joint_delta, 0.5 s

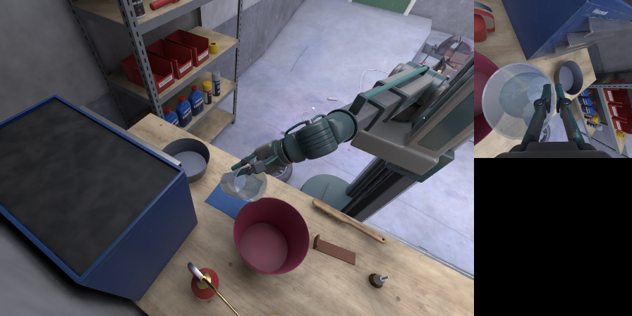R joints -70 100 105 105 -34 -69 -3, 420 685 1120, 65 28 -70, 75 -32 58, 7. Torso joints 678. Base. Camera 265 997 1628, 28 -54 -80, -85 -52 5

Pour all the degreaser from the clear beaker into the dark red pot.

R433470501501309481542494 B500500500
